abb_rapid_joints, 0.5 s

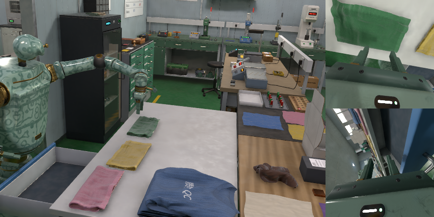R joints 20 85 -116 139 -77 -88 64, 206 -256 832, 88 38 -26, -29 0 -96, 38. L joints 120 36 -126 61 -91 92 -10, 627 345 930, -1 -1 -100, 0 -100 1, 60. Torso joints 250. Base. Camera 1112 -1409 1599, -18 92 -34, 98 21 5
T_ROB_R: MoveAbsJ [20.0,84.6,-115.7,138.7,-77.0,-88.4,64.0], vmax, fine, tool0;
T_ROB_R: g_MoveTo 37.7;
T_ROB_L: MoveAbsJ [119.6,35.9,-125.7,60.7,-91.1,91.9,-10.3], vmax, fine, tool0;
T_ROB_L: g_MoveTo 59.6;
Set_torso [249.6];
Set_base [0.0,0.0,0.0];

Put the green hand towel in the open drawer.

T_ROB_R: MoveAbsJ [31.9,90.7,-102.3,141.2,-67.1,-65.2,61.1], vmax, fine, tool0;
T_ROB_L: MoveAbsJ [116.6,34.7,-125.4,55.2,-90.4,91.4,-13.9], vmax, fine, tool0;
Set_base [0.0,-0.1,0.0];
